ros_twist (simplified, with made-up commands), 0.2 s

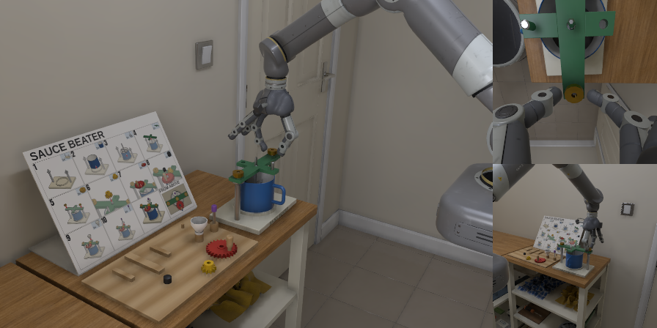R 698 -83 173, 1 0 -100, 100 2 1, 37, tips 0 -32 175, 30 124 157, 0 29 178, -30 122 159. Camera -42 1059 669, 54 -75 -38, -80 -60 3

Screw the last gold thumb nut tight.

twist: {linear: {x: -0.001, y: 0.002, z: 0.000}, angular: {x: 0.01, y: 0.00, z: 2.02}}
gripper: {position: 0.029}
thumb: {thumb_x: 0.000, thumb_y: 0.020, thumb_z: 0.000}
index: {index_x: 0.000, index_y: 0.000, index_z: 0.000}
middle: {middle_x: 0.000, middle_y: -0.025, middle_z: 0.000}
ring: {ring_x: 0.000, ring_y: 0.000, ring_z: 0.000}
